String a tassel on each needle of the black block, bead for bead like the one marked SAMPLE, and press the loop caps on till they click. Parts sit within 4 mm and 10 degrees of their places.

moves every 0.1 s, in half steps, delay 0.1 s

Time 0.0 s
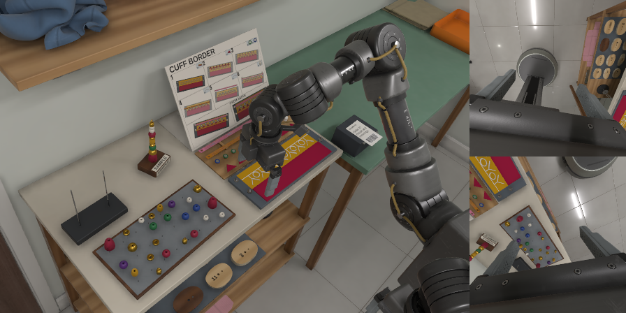C547 R535690412500600500551500414110e590616444 L591683312500600500449500586110e653603280

hold
B504500496
B514500484
B527499469
R494504499 B540498455
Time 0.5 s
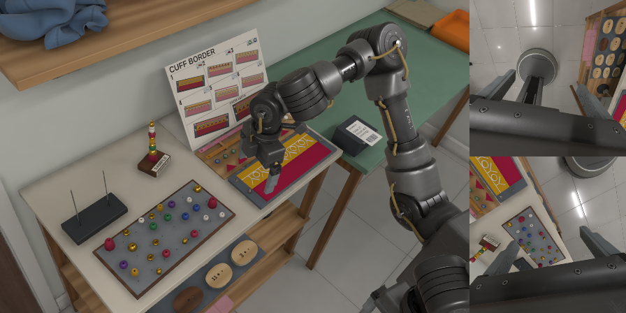C547 R534689416499600500547500412110e589616445 L586682314500600500453500588110e645603278

B550498444
R494504503 B557497437
B561496432
L502498504 B561496432
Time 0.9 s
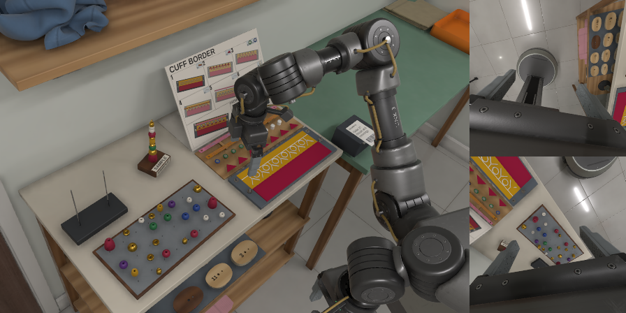C547 R526690432500600500530500405110e587616451 L558683322500600500470500595110e611603276

L502498504 B558496436
B552497443
B543498454
B531499466
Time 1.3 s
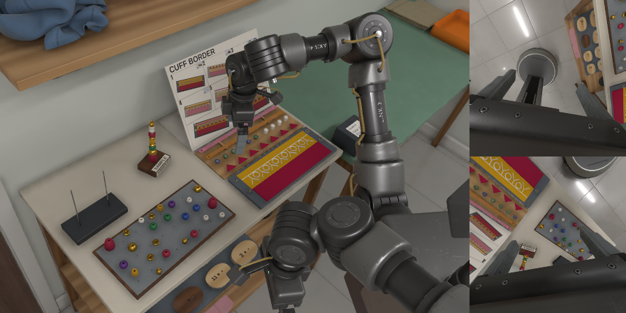C547 R522691448500600500513500401110e586616456 L534683335501600500487500599110e578603280

R505496496 B517499481
hold
R506496497 L507498495
L505498496
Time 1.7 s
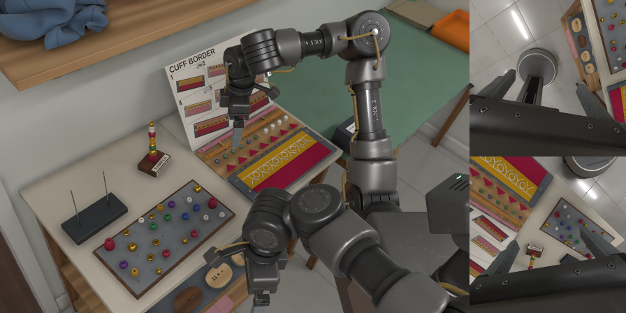C547 R522690451500600500509500400110e585616456 L530683337500600500490500600110e572603281

R498500499
hold
hold
hold
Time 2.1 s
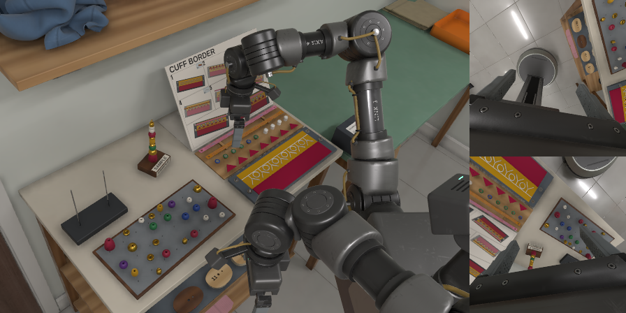C547 R522690451500600500509500400110e585616456 L530683337500600500491500600110e572603281

hold
hold
hold
R500498500 L500498500
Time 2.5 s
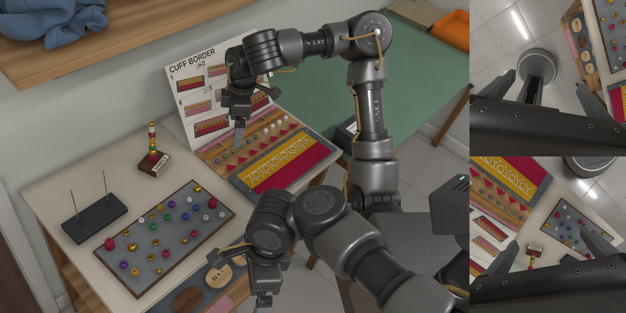C547 R522690451500600500509500400110e586616456 L530683337500600500491500600110e572603281

R500486500e500488500 L500486500e500488500
R501470498e500472500 L501470498e500472500
R501458498e501460498 L501458498e502460501
R501448498e501454494 L501450498e506456501
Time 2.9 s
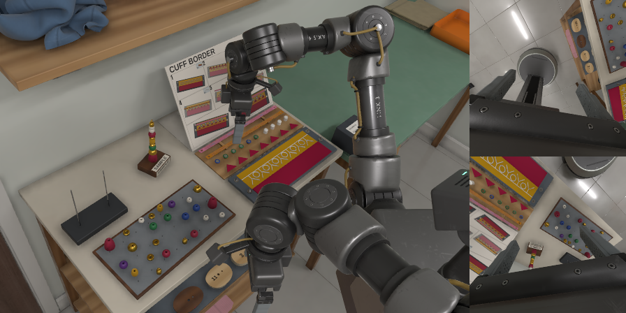C547 R522684451500600500509500400110e586611456 L530677337500600500491500600110e573598281

R500452500e500456496 L500452500e503458502
R500460500e500460500 L500458500e500460500
R500464500e499462502 L500464500e497462501
R500460500e500460500 L500460500e500460500
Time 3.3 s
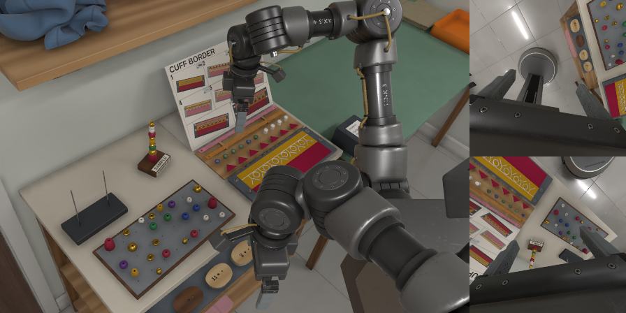C547 R522675451500600500509500400110e586602455 L530667337500600500491500600110e573589281

R500460500e500460500 L500460500e500460500
R500458500e500460500 L500460500e500460500
R501460498e500460500 L500460500e500460500
R501464498e501462503 L500462500e498460499
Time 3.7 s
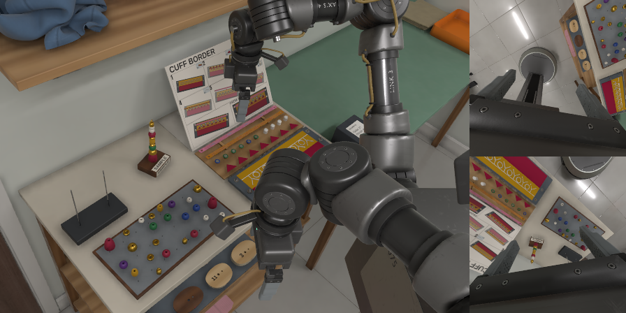C547 R522666451500600500509500400110e586593455 L530658337500600500491500600110e573580281

R500474500e498468508 L501474498e492464498
Re499482506 Le494480499
R500498500 L500498500
hold
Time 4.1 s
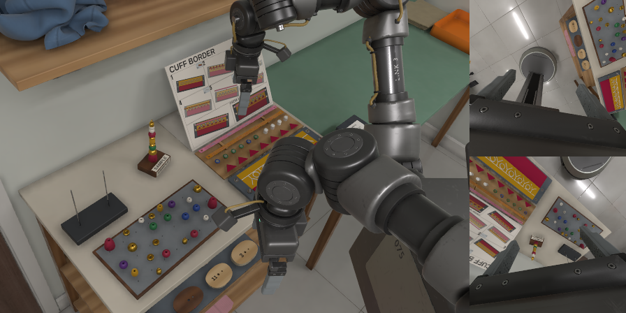C547 R522663451500600500509500400110e586589456 L530655337500600500491500600110e572576281

hold
hold
hold
R500500500
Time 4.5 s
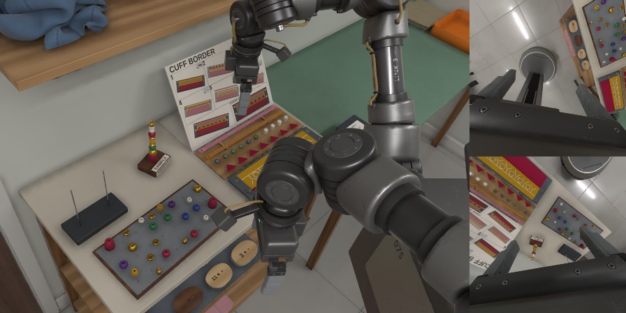C547 R522663451500600500509500400110e586589456 L530655337500600500491500600110e572576281

R498502503499496502500
R498504508498492503500
R497504514497488505500
R495506518496482507500e509518521
R494510519497478510500e511524529
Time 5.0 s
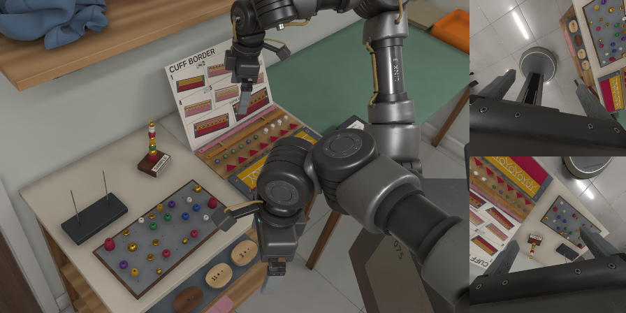C547 R521664453497600498516499401110e587591459 L530655337500600500491500600110e572576281

R493512524497474510500e514528531
R491516527496472511500e513532533
R488518530497468514500e516538537
R487522531497462517500e517542539
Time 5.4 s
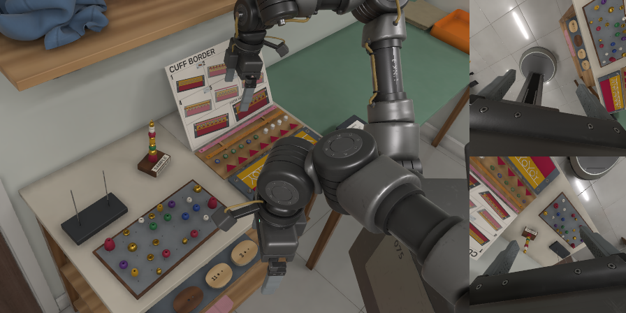C547 R520667458490599494536498407110e590598467 L530655337500600500491500600110e572576281

R486526533499458518500e517548542
R485532535501458519500e516554541
R481536533502456520500e516560541
R479540529503452523500e513566542
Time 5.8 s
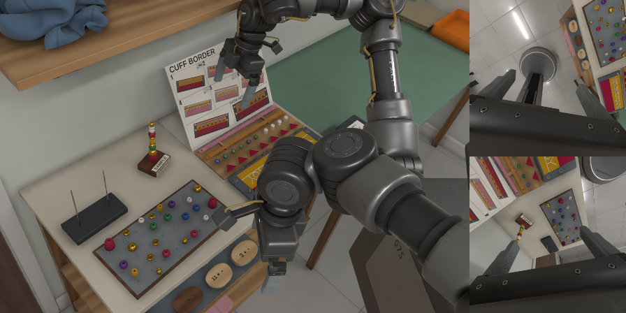C547 R516673466479597488563504423110e594610476 L530655337500600500491500600110e572576281

R477544528507450525500e509572540
R474548525508448526500e506578538
R470552520511446525500e499582534
R467556513513444526500e495584529
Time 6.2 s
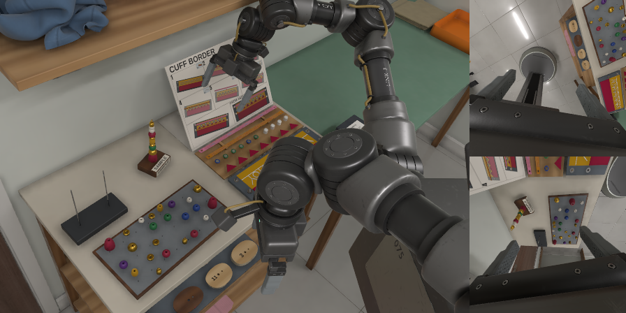C547 R511683472468593482586521453110e595626484 L530655337500600500491500600110e572576281

R462560506515442527500e491586525
R455572506515442527500e484592521
R447574504518442529500e479596516
R492506509500500500500
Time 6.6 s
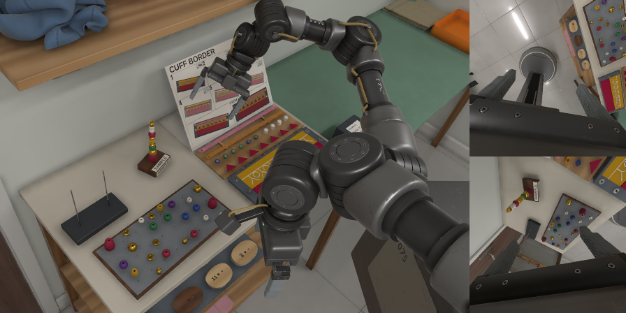C547 R506691472461589478592537484110e594637487 L531655336500600500491500600110e572576281

hold
hold
R492506509
hold
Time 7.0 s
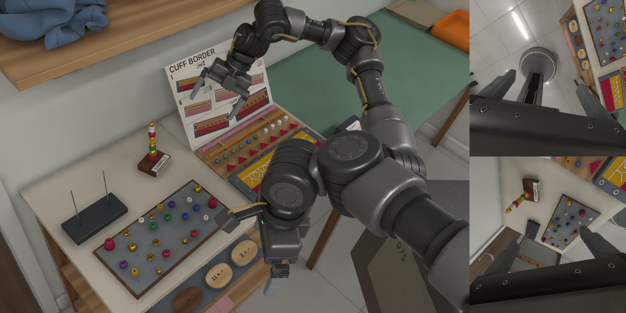C547 R506691472460589478592537484110e594637487 L531655336500600500491500600110e572576281

R497508505
R500512500
R505514496
R510510490
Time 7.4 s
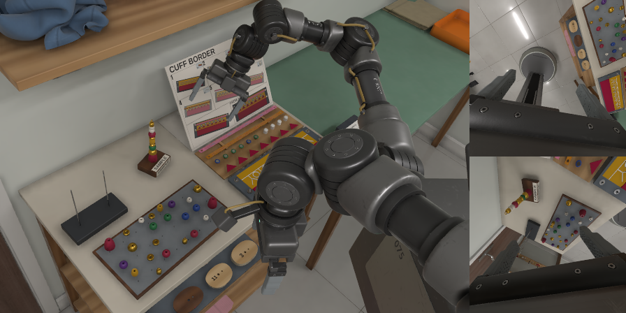C547 R506694472461589478592536484110e594639487 L530655337500600500490500600110e572576281

R511500493
hold
hold
hold
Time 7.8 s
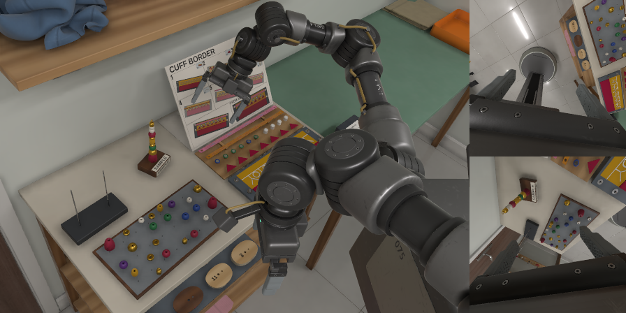C547 R507694470460589478592537484110e595640488 L531655337500600500490500600110e572576281

R500504493502496501500 L498500503
R503502479505490503500e504488498
R506502466507484504500e509478496
R509504457509478505500e506484497
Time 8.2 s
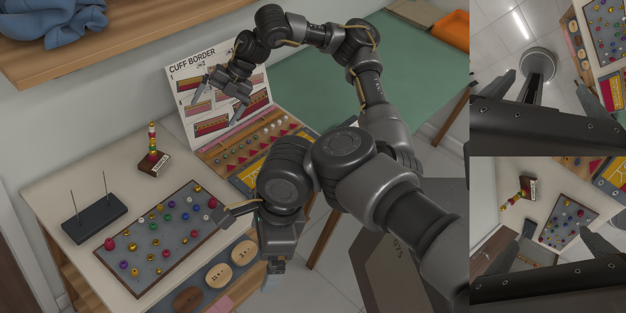C547 R508695467460589478592539491110e596638487 L530655337500600500491500600110e572576281

R509506452510476506500
R507508451512474507500
R506510450512472507500
R505508452512470507500
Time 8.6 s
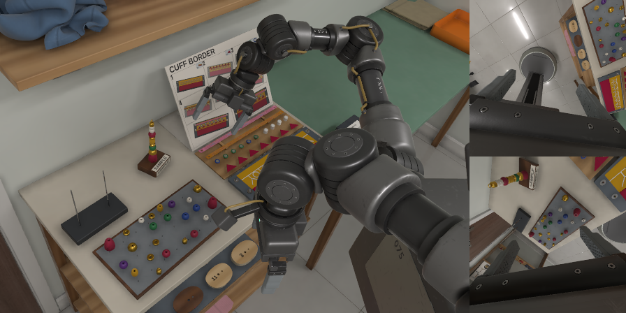C547 R509696457460589478590543513110e596638487 L530655337500600500491500600110e572576281

R506506453512470507500
R507504456512472507500
R506504457512472507500
R506506462512472507500
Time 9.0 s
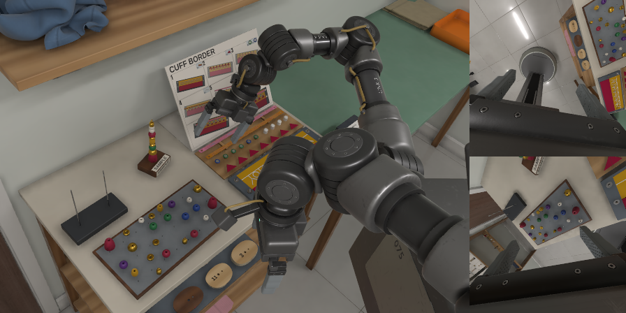C547 R510698447461589479582545536110e594637487 L530655337500600500491500600110e573576281

R505506464510472506500
R506504466510472506500
R506504469511472509500
R504504472511472509500
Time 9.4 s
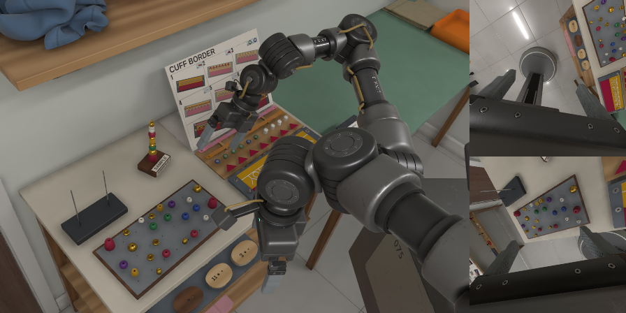C547 R512699440460589478570545556110e592636486 L530655337500600500491500600110e573576281

R503502479510474506500
R502502485510478506500
R501502491509482505500
R501500494505488503500
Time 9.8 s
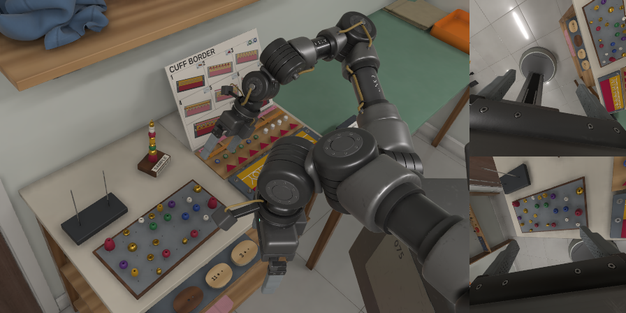C547 R512700436460589478557542570110e590634486 L530655337500600500491500600110e573576281

R501498498502494501500
hold
R500500500
hold
hold
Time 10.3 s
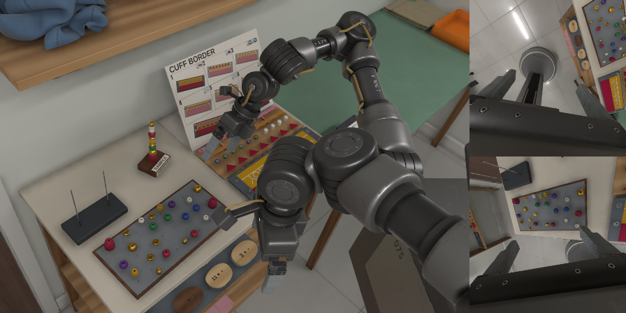C547 R512700436461589478555542572110e590634486 L530655337500600500491500600110e572576281

hold
hold
R501498498
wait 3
R499500497500498500500
R498504496501494503500
R495508493502488504500e494520506
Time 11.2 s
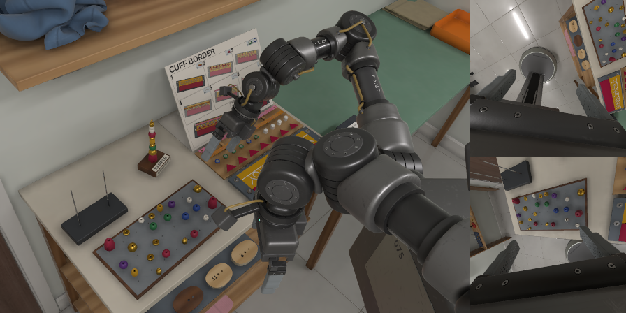C547 R512699436461589478554542573110e590634486 L530655337500600500491500600110e572576281

R492514486501480505500e488528505
R488520481502474508500e487536506
R486526480504466514500e491550508
R486530480504460516500e491564508
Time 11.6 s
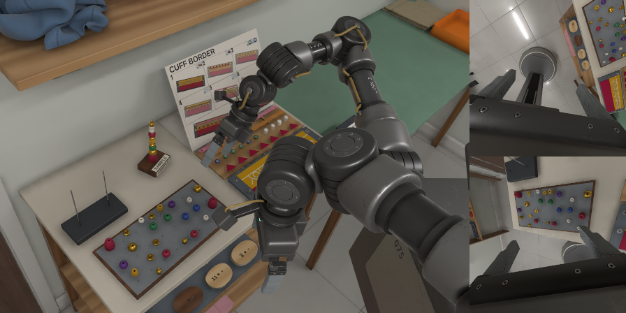C547 R510703432460587473539543581110e588642487 L530655337500600500491500600110e572576281

R487534479505458519500e494576510
R486538480505456524500e499584506
R488540484506456526500e506588506 Le498500499
R490542490507458527500e515588502
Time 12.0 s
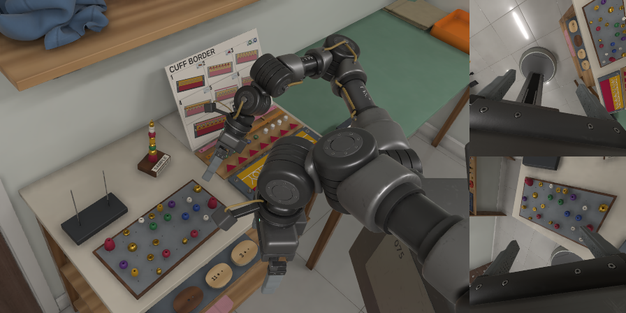C547 R507711428457582462504543590110e587659489 L530655337500600500491500600110e572576281

R495544497511460529500e520592498
R498542503513462530500e526590494
R503546511513466530500e535586490
R508548518515470530500e545576489
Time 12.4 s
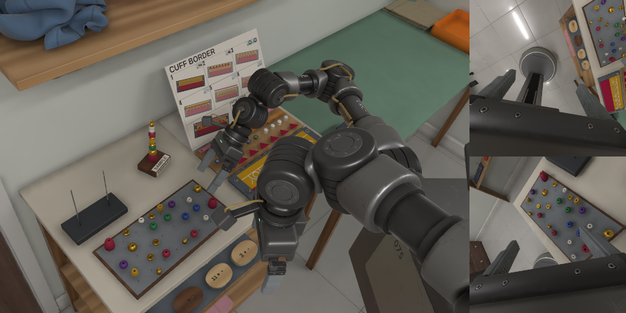C547 R506720428453576456469533589110e593678488 L530655337500600500491500600110e572576281

R512546523516474528500
R516542528517480523500
R518538529517484519500
R519536527516486516500
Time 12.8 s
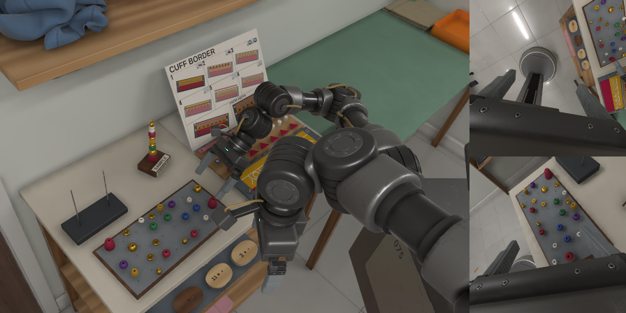C547 R509730434447572455449515585110e604691484 L530655337500600500491500600110e572576281

R515530522514488515500
R512522519512492511500
R511514513509496505500
R506508506503498502500
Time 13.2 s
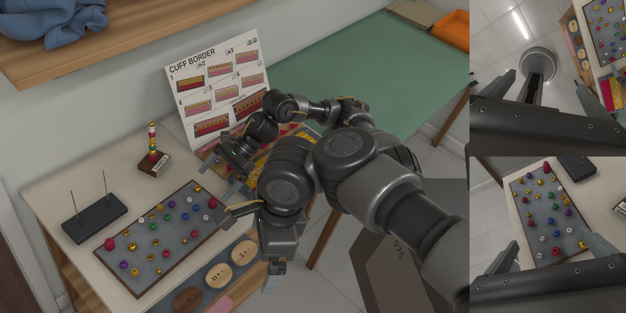C547 R512736439443571458441501581110e610697482 L530655337500600500491500600110e572576281

hold
hold
hold
R500510500500500500460
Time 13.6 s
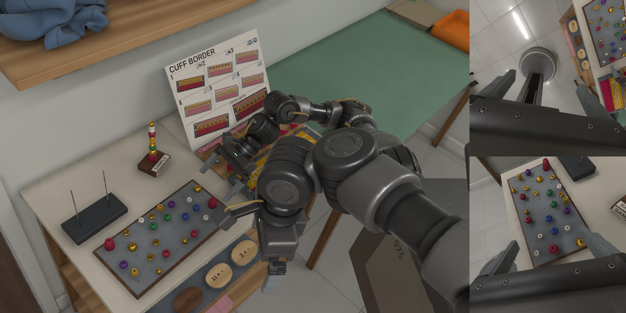C547 R512736439443571458441500581110e611697482 L530655337500600500491500600110e572576281

R500526500500500500460
R500542500500500500460
R502552501500500500460
R502546501500500500460
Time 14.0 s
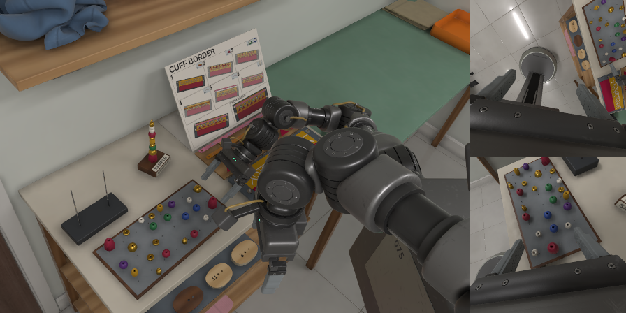C547 R512745439443571458441500580076e612701480 L530655337500600500491500600110e572576281

R500532500500502500460
R501516498500502500473
hold
hold
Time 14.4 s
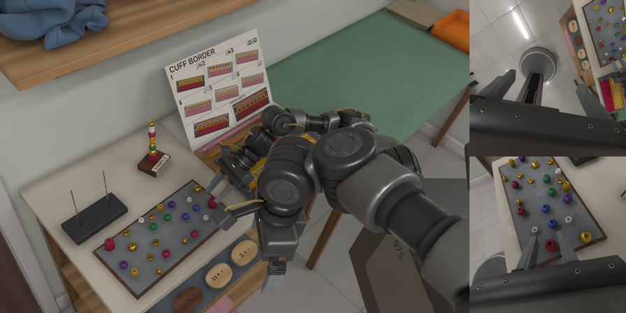C547 R512749439443571458441500581035e612704478 L530655337500600500491500600110e572576281

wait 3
R499500502
R501500503
hold
hold
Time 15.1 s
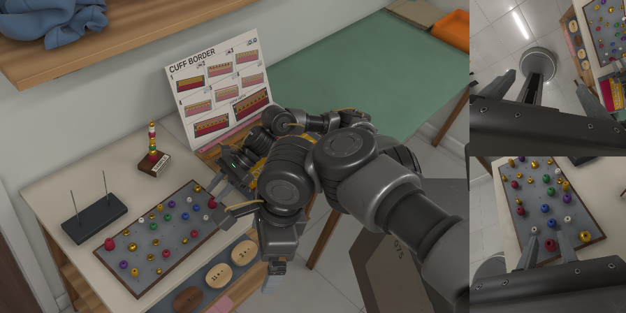C547 R513749440443571458441500581035e613703478 L530655337500600500491500600110e572576281

hold
R498514499
R498528499
R500530500
R500526500
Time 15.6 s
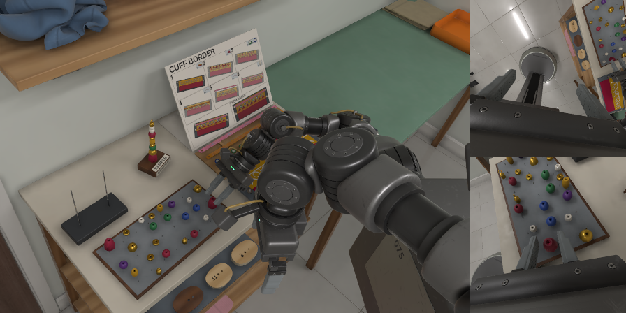C547 R512754439443571458441501581035e613706477 L530655337500600500491500600110e572576281

R500514500
hold
R501500498
R499500497502500501486
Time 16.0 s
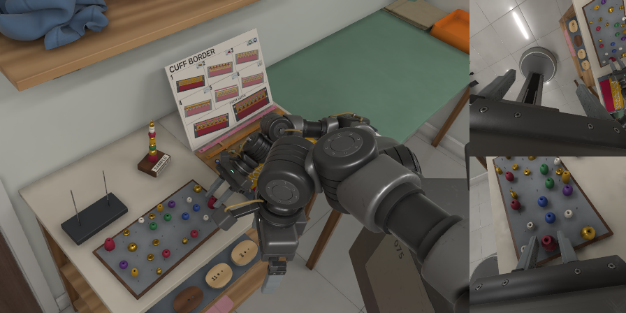C547 R512756439443571458441500581035e613707477 L530655337500600500491500600110e572576281

hold
hold
R502498501
hold
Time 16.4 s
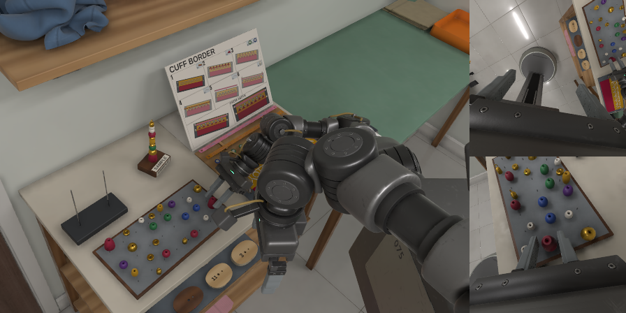C547 R512756439443571459441500581029e613707477 L530655337500600500491500600110e572576281

R500500500
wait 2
R500500500500500500493
hold
R501500498500500500504
R499498497
R500484500
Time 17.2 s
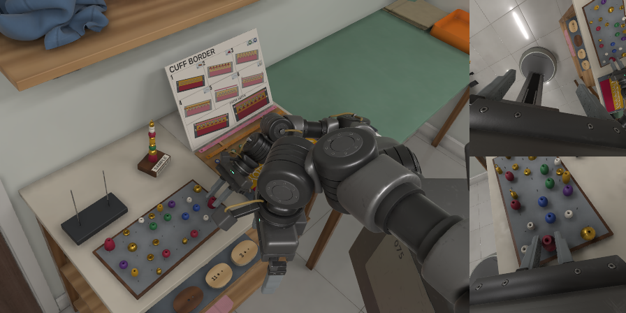C547 R512756439443571459441500581026e613707477 L530655337500600500491500600110e572576281

R499466502
R496444500
R486428497
R462426494500504500500
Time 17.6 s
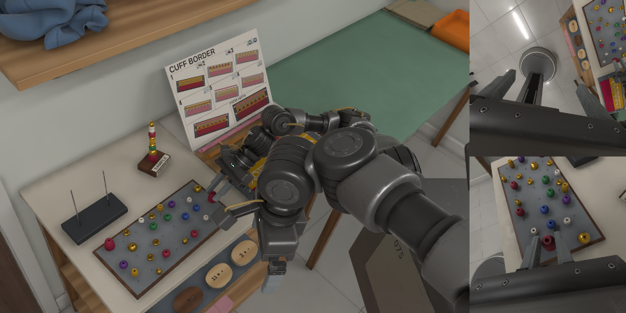C547 R511745439442571459441499581026e611701480 L530655337500600500491500600110e572576281

R438436492498510499500
R420448491498512499500
R413454491500512500500
R418458494502512501500e420466503
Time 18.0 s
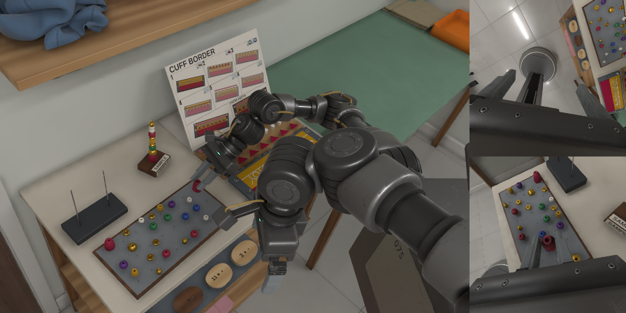C547 R495733437440571463448501585026e594690484 L530655337500600500491500600110e572576281

R422458495502512501500e420486491
R422460492500512500500e419506481
R419460493500512500500e413514471
R415458491500512500500e411518463
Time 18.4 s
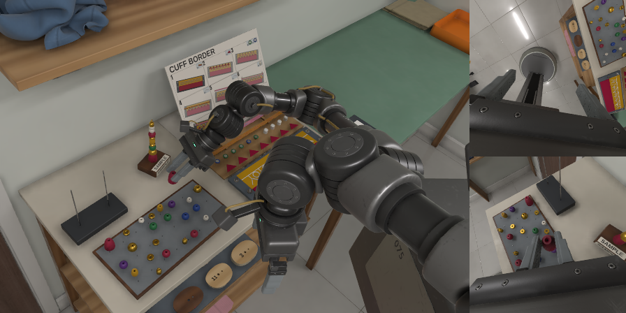C547 R478724437437571469456500590026e576690481 L530655337500600500491500600110e572576281

R412456489500512500500e407504461
R413456487500512500500e412482465
R412454489502514501500e418470467 L501500498
R416458489501512503500e422472462
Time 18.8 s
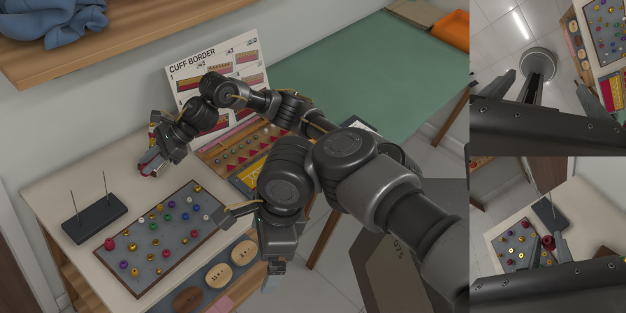C547 R459715435434571475464500593026e557687473 L530655337500600500491500600110e572576281

R422464487501510503500
R435476488
R455486490500504500500
R475494495
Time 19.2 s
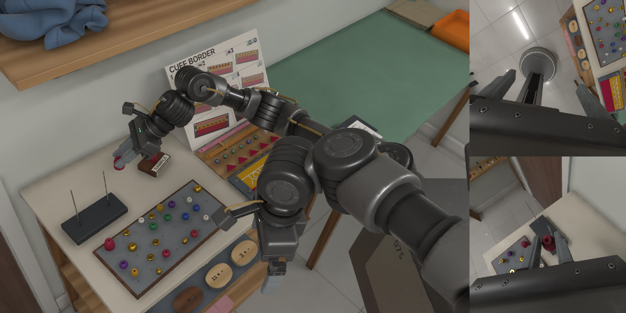C547 R445710432433571478469500595026e544684465 L530655337500600500491500600110e572576281

hold
hold
hold
L500500500
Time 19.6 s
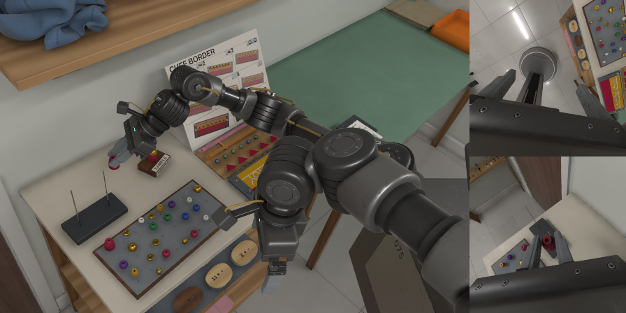C547 R444709432433571478469500595026e543684464 L530655337500600500491500600110e572576281

hold
R499500497
R500500496
hold
hold
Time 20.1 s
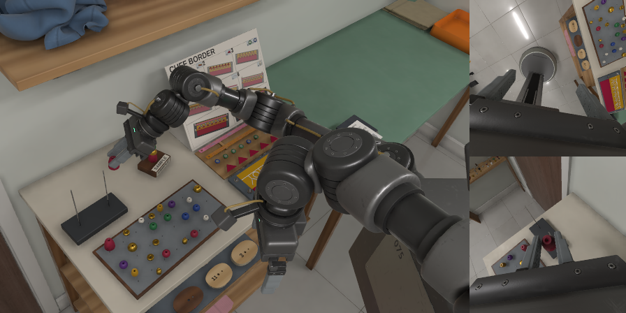C547 R444709432433571478469500595026e543684464 L530655337500600500491500600110e572576281

R484502496
R471504490
R467506490
R471510490 L499500497
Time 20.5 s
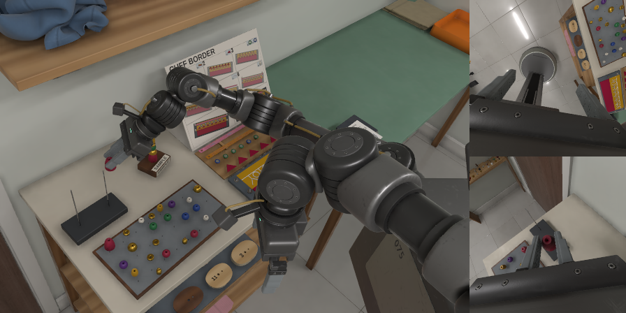C547 R440710430433571478469500595026e539684461 L530655337500600500491500600110e572576281

R483514497
R496520500
R502536501
R502552501
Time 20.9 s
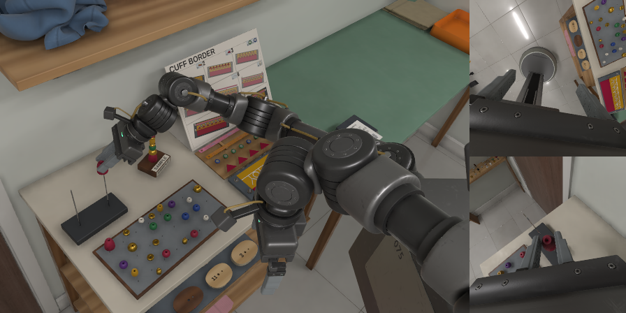C547 R437714430433571478469500595026e539686459 L530655337500600500491500600110e572576281

R500564500
R500568500
R500570500 L500500500
R500570500
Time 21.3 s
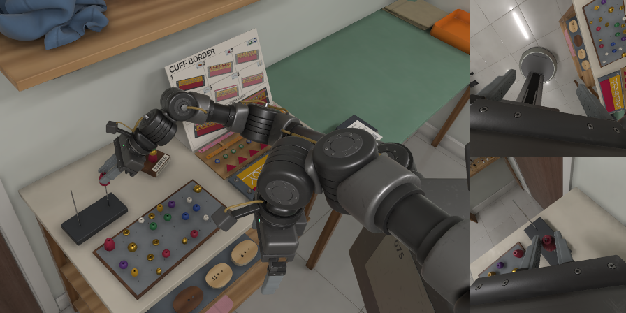C547 R437728430433571478469500595026e542693459 L530655337500600500491500600110e572576281

R500570500
R500570500 L500500500
R500568500
R500560500
